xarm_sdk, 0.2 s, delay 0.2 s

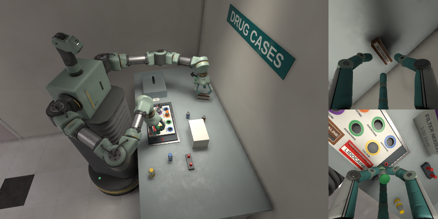R 465 -45 100, 20 9 -98, 69 -72 7, 19, tips 0 -18 146, 14 8 146, -15 9 146. L 691 365 86, 17 9 -98, -5 100 9, 58, tips 0 37 147, 32 -18 147, -32 -18 147. Base. Camera 689 -615 947, -20 64 -74, 97 25 -4
right.set_servo_cartesian([464.7, -45.1, 100.3, 175.9, -12.0, 44.5])
right.set_gripper_position(113)
right.move_thumb(0.0, -18.5, 146.2)
right.move_index(14.4, 8.2, 146.2)
right.move_middle(-15.0, 8.7, 146.4)
left.set_servo_cartesian([690.6, 365.3, 85.5, 175.0, 10.0, -177.9])
left.set_gripper_position(348)
left.move_thumb(0.0, 37.2, 147.0)
left.move_index(32.3, -18.5, 146.7)
left.move_middle(-32.0, -18.4, 146.7)
base.move(0.0, 0.0, 0.0)

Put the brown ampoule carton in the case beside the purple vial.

right.set_servo_cartesian([496.3, 60.5, 107.4, 177.7, -7.1, 51.7])
right.set_gripper_position(26)
right.move_thumb(0.0, -7.9, 141.3)
right.move_index(1.0, 0.5, 138.8)
right.move_middle(-1.6, 0.5, 138.7)
left.set_servo_cartesian([690.4, 365.6, 85.7, 175.0, 10.0, -177.9])
left.set_gripper_position(349)
left.move_thumb(0.0, 37.7, 146.5)
left.move_index(33.1, -19.1, 146.6)
left.move_middle(-32.1, -18.5, 146.6)
